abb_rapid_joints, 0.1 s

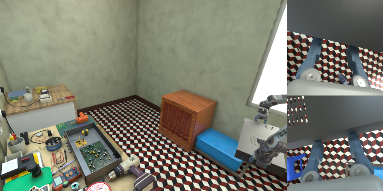R joints 111 49 41 80 35 -59 36, 412 -251 131, -15 68 -72, 98 21 0, 45. L joints 146 21 -24 129 -26 -20 79, 304 248 133, 10 -47 -88, -98 -21 0, 45. Torso joints 387. Base. Camera 265 1143 758, 70 -61 -38, -64 -76 4
T_ROB_R: MoveAbsJ [111.4,48.6,40.6,79.9,34.5,-59.4,35.6], vmax, fine, tool0;
T_ROB_R: g_MoveTo 45.0;
T_ROB_L: MoveAbsJ [145.9,20.9,-23.6,129.1,-26.1,-19.5,78.6], vmax, fine, tool0;
T_ROB_L: g_MoveTo 45.1;
Set_torso [386.7];
Set_base [0.0,0.0,0.0];

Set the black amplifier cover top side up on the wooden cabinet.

T_ROB_R: MoveAbsJ [104.8,51.7,42.8,82.7,30.0,-53.4,37.1], vmax, fine, tool0;
T_ROB_L: MoveAbsJ [135.4,23.0,-18.5,122.1,-27.0,-17.3,76.4], vmax, fine, tool0;
T_ROB_L: g_MoveTo 45.0;
Set_base [0.1,0.0,0.0];
